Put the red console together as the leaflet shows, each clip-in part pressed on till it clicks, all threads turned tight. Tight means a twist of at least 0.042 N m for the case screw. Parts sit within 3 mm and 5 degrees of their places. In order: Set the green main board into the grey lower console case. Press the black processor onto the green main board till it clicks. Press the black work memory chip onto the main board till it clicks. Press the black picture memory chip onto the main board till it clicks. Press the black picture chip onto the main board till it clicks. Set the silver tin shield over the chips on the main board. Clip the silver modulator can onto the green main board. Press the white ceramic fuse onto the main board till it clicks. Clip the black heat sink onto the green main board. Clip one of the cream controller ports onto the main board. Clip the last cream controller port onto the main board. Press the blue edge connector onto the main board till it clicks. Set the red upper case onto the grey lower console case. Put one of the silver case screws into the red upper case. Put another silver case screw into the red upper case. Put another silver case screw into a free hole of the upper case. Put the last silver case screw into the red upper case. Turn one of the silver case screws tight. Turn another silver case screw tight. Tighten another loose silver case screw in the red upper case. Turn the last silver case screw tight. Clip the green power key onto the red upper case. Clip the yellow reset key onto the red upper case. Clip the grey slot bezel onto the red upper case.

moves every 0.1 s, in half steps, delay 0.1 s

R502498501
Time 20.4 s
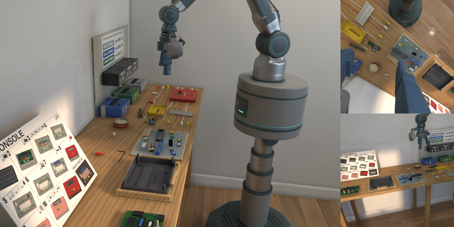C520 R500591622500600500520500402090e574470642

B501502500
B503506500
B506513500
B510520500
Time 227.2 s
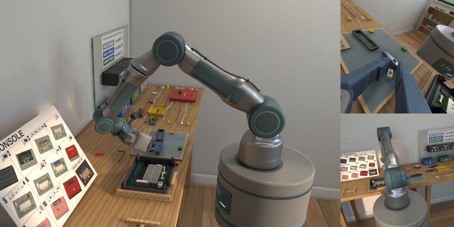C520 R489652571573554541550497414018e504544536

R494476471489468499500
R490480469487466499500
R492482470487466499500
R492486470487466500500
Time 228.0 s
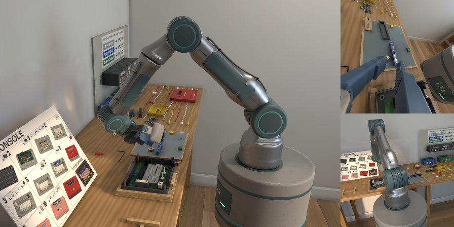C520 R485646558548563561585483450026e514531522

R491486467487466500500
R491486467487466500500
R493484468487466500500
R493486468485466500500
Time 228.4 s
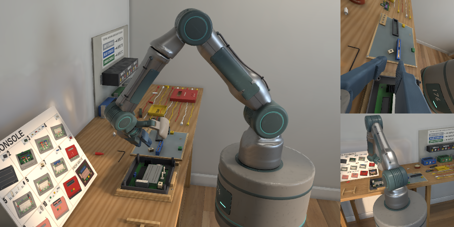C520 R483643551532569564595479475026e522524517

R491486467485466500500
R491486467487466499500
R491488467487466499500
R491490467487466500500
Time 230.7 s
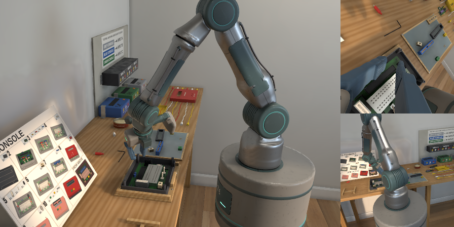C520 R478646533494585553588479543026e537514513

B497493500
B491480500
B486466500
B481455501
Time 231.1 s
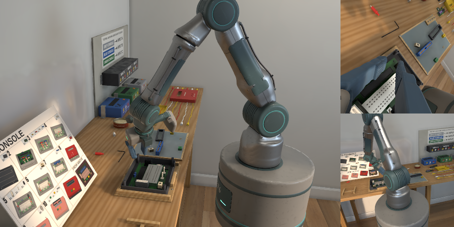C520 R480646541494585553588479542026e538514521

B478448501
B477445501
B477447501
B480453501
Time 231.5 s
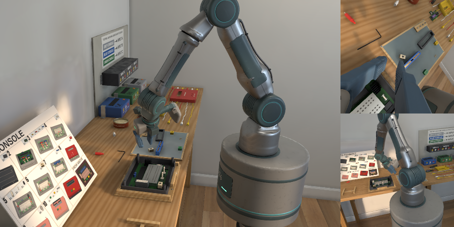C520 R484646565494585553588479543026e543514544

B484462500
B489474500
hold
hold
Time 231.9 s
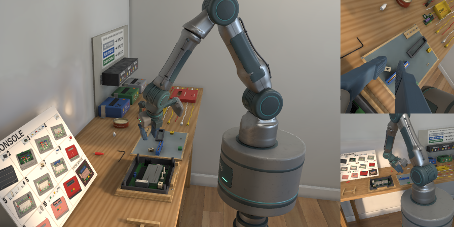C520 R487646578494585552588480543026e545514556

hold
hold
hold
R504514502
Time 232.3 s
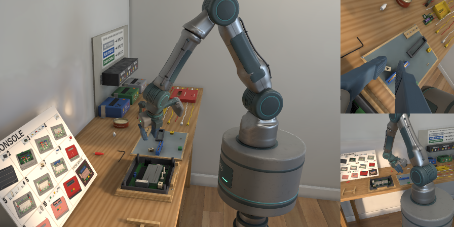C520 R486646577494585553588479543026e545514556

R504530502
R505536504
R505528504
R503514503
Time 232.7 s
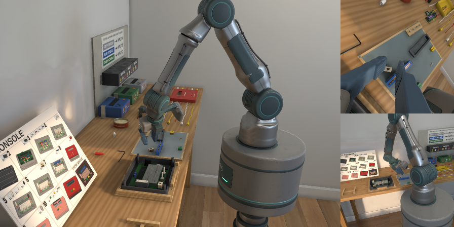C520 R487653577494585553588479543026e540517555

R502502501
hold
hold
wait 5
R497510501500496500500
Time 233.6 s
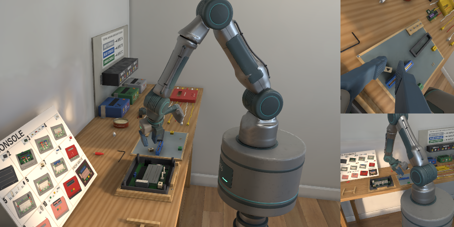C520 R487653577494585553588479543026e540517555

R495520502500492500500
R495526502
R499522502500496500500
R500514500
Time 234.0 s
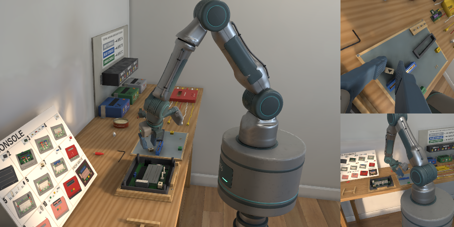C520 R486658578492585553586479546026e536520555

R501504498
hold
hold
R502498501500500500490
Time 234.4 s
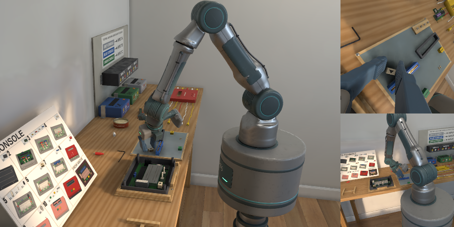C520 R486659577492585553586479547026e536520554

hold
hold
hold
hold
hold
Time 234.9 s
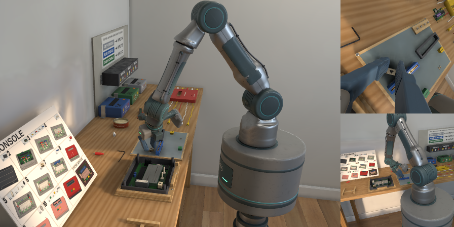C520 R486659578492585553586479547020e536521554

R502488501
R503476499
R504460491500494500500
R507452481500488500500
R512454464500478500500
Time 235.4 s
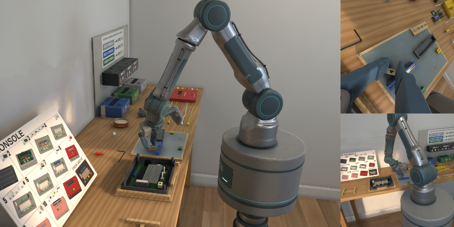C520 R486653576490585552584479549020e542516555

R518464451500468500500
R520476443500462500500
R520486443500460500500
R520492443498462499500
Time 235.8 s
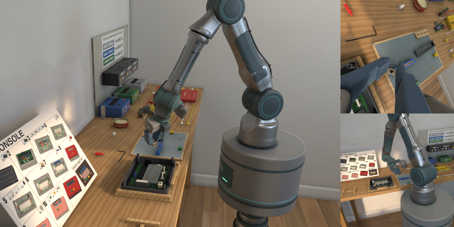C520 R489647566478585549570479568020e552511552

R520494443498462499500
R520494443498462499500
R521494441498462499500
R521496441498462499500
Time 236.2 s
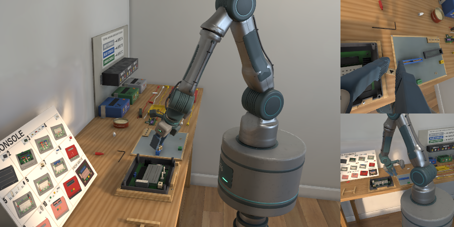C520 R493646554466585541549479585020e559508549

R522500444500460500500
R519512445500462500500
R519522449498468499500
R514532465498478499500
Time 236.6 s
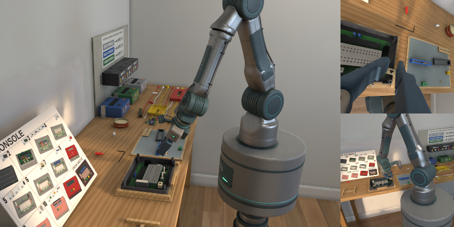C520 R497647541456585530524478595020e562508545

R508534484498486499500
R503522495
hold
R504498502
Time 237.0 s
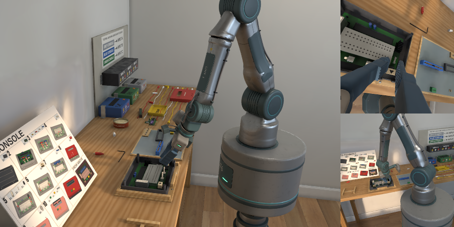C520 R499653537454585526515479597020e559510542

hold
hold
hold
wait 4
R497504501504500502500
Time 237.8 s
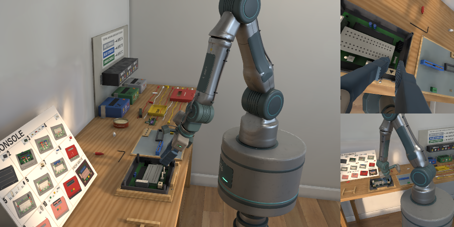C520 R499653538454585526515479597020e559510542

R495512502505502504500
R495512502
R499508502
R501504503
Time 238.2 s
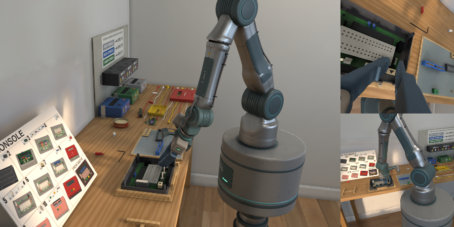C520 R498656538453584528517477596020e556512539

R501504503500500500492
R501506503
R501510503
R498514504
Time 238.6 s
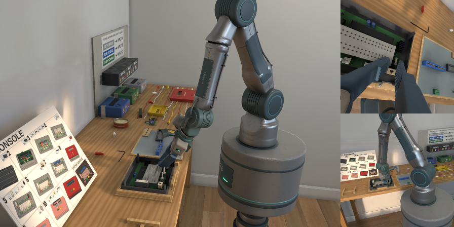C520 R498657538453584528517477596019e555513539

R497518505
R497518505500500500504
hold
hold
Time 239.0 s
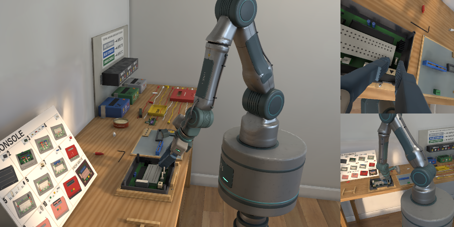C520 R498657538453584527516478596019e554513539

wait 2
R499508502
R502500501501500498510
R502498501500500500506
hold
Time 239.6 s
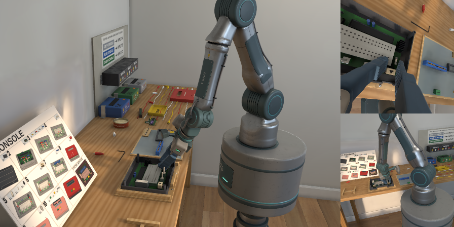C520 R498657538453584527516478596028e555513539

R501496503
R503494503
R503486503
R503476503
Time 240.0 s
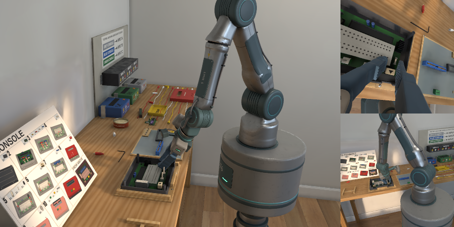C520 R498656538453584528517478596025e556512540

R500466509504506502500
R499458517505516504496
R498464528506526507500
R498472537507532510500
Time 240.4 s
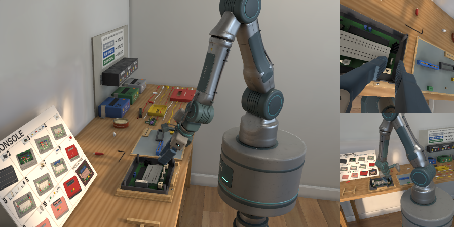C520 R498649540453582533524476594025e561509543

R500484542508536510500
R500488542511536510500
R500492542511536510500
R500496542510538511500
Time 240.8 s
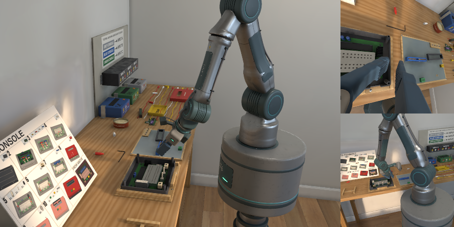C520 R497646548458577549549473583021e558511541

R500498542510538511500
R501498540508536510500
R501500540508536510500
R501500540508536510500
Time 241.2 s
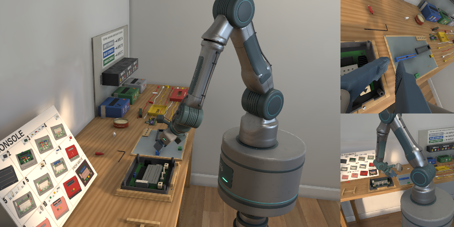C520 R497646557468570563571474565021e551515539

R502500538510536511500
R504500539511536510500
R502500538509536509500
R501500540508536510500
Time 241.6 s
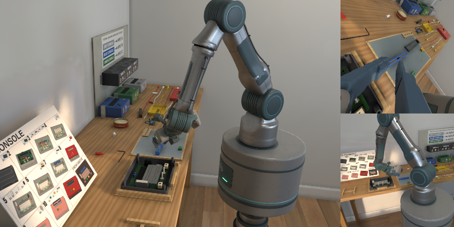C520 R497646565482564575588476542021e543520538

R504500539508536510500
R502500538508536510500
R502502538510536511500
R503502537510536511500
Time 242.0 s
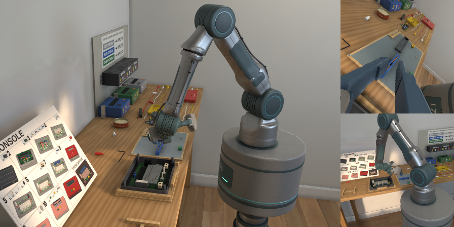C520 R497647573498558581597481515021e536525540

R504506535508536510500
R504508535507534508500
R503514528506526507500
R503518517505516504500
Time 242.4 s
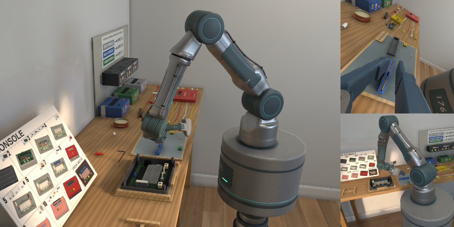C520 R497649580516554583599488489021e528530543

R503512508503508503500
hold
hold
R504514502500500500500
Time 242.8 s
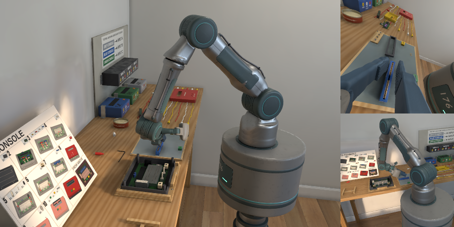C520 R497651582519553583598490483021e526532543

R503530503501502498500
R503534503
R502526501500502500500
R500514500
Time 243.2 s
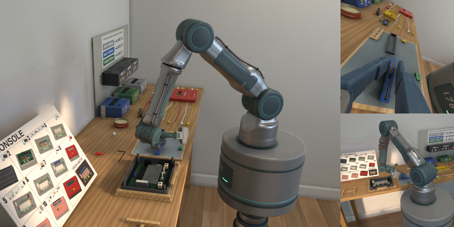C520 R498657582521552583598489482021e522537542

R497504501
hold
hold
R502498501500500500490
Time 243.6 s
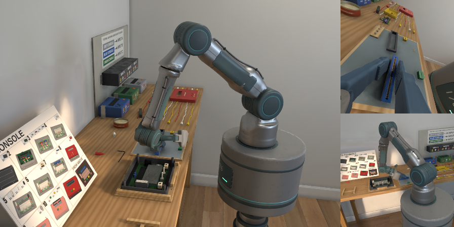C520 R497658582521552583598489482021e521538542

hold
hold
hold
hold
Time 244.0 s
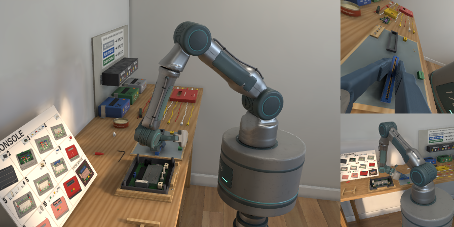C520 R497658582521552583598489482015e521538542

R502498501499500502496
hold
hold
R502488501
R501476498
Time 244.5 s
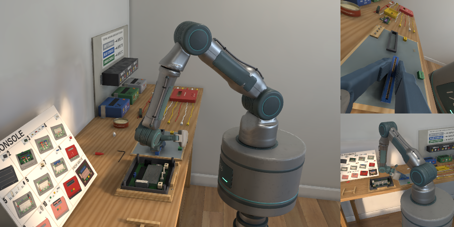C520 R497658582521553582598490482015e522537542

R498460490
R493448477
R485448447
R475458416
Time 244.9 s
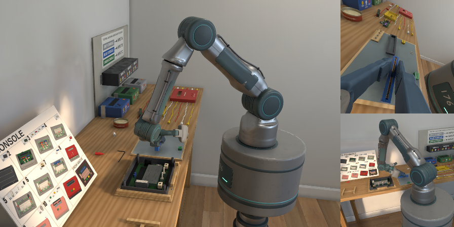C520 R496650578520553582598490482015e527532541

R468472397
R467484394500498500500
R467490394
R467490394
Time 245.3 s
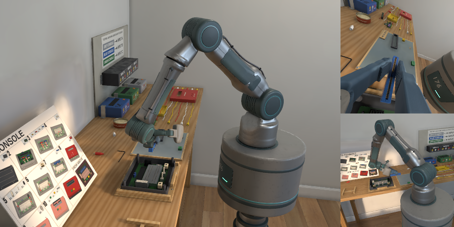C520 R490645557520553582598490483015e529536530

R468490393501500503500
R469494395
R471506410499498502500
R477520430
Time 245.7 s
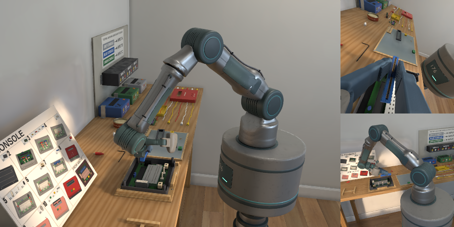C520 R483643534519553583598491483015e528544520

R486534458
R494538480
R498526495
hold
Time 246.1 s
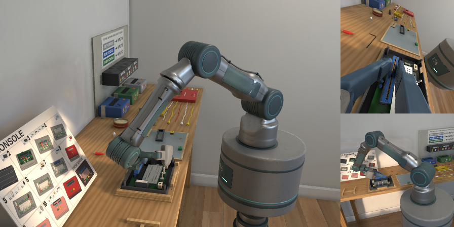C520 R481650526519553583598491484015e525552515

hold
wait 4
R501498503
hold
hold
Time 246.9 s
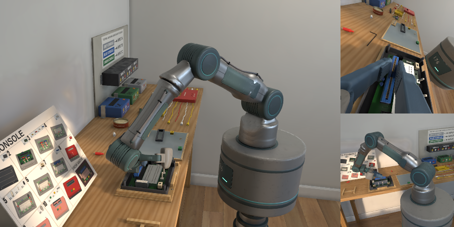C520 R481651526519553583598491484015e525552515

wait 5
R505510503498500499500
R509522504497498497500
R507522503
R504512502
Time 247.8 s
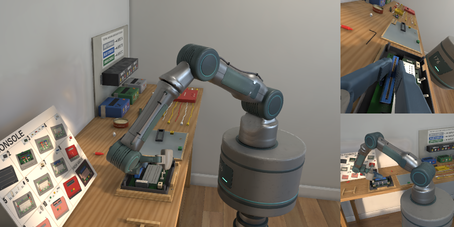C520 R481654526519554582598489485015e525553515

R502506501
R501504503500500500490
R503504503
R502506505
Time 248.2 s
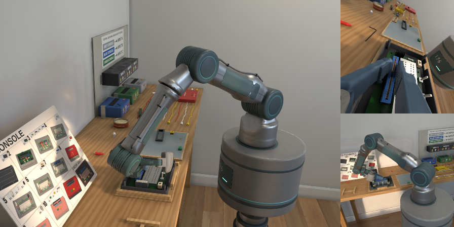C520 R482656526519554582598489485015e524554514

R502510505
R503514508
R503514508498500499500
hold
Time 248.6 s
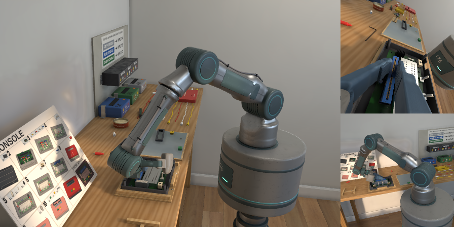C520 R482656526518554583598490485014e524555514

hold
R502504505
R503498503499502497510
R503498503499502497505
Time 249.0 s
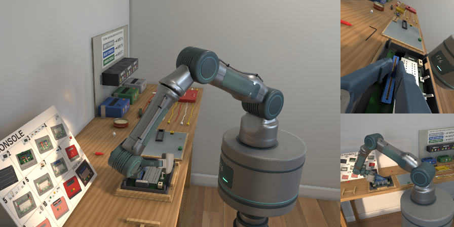C520 R482656526518554582598490485014e524555514

hold
hold
hold
hold
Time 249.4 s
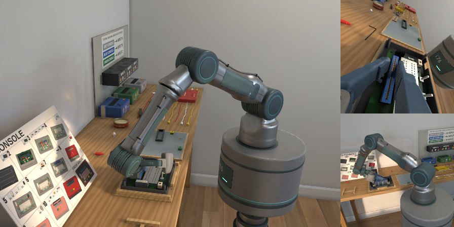C520 R482656526519554582598489485019e524555514

R501496503
R501494503
R501490503
R503484503
R503480503
R504478502
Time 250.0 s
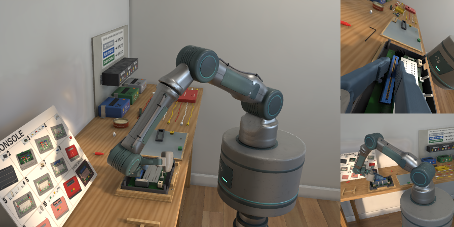C520 R482654526519554582598489485019e525553515

R502480501
R502486501
hold
hold
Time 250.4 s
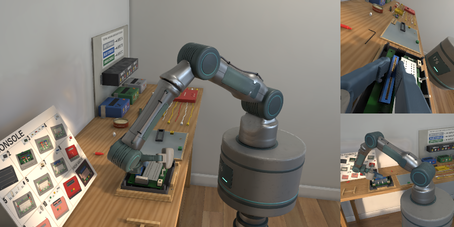C520 R482652526519554582598489484019e526551515

hold
hold
hold
hold
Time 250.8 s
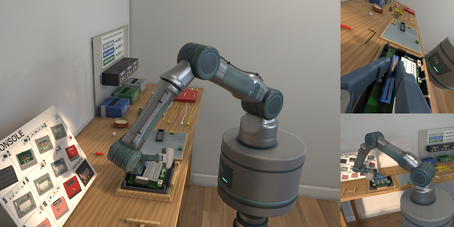C520 R482652526519554582598489484019e526551515

hold
R501498503498500499500
R501500503497500497500
R502502501495500496500
R500504500496498494500
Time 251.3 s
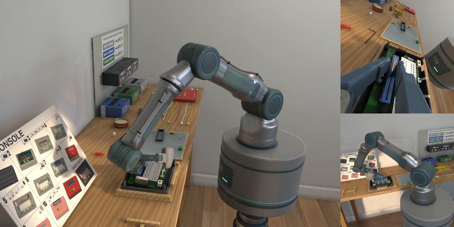C520 R482652526520555581598487485019e525552515

R499504502496498494500
R501504503496500494500
R501502503495500496500
R501502503495500496500
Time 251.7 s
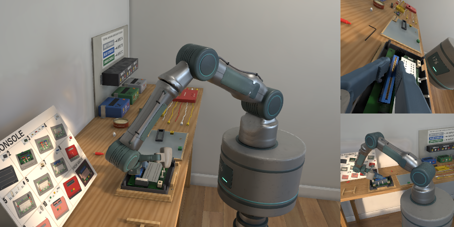C520 R482654526522556580597483486019e524553516

R501500503497500497500
hold
hold
hold
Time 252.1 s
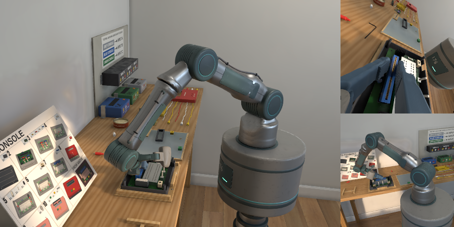C520 R482654526523557579597481486019e524553516

hold
hold
R504496500
hold
R504498500500502500500
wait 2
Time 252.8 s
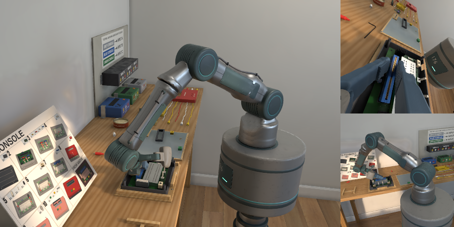C520 R482655526523556579597481485019e524553516

R501500503
R501502503
R501502503
R504502502
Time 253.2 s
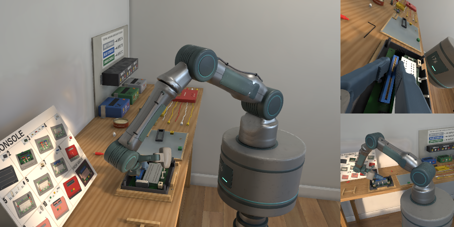C520 R482655526523556579597481485019e524553516

R504502502
hold
hold
R501498503
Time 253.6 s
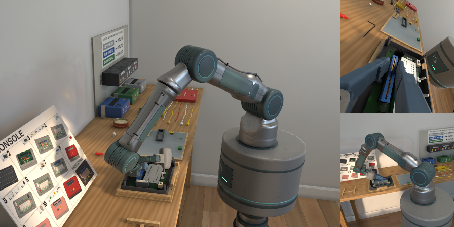C520 R482656526523556579597481485019e524554516

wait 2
R501498503499500502500
R501496503500500504500
R502496501499500506500
R502496501501500507500
R502496501502500510500
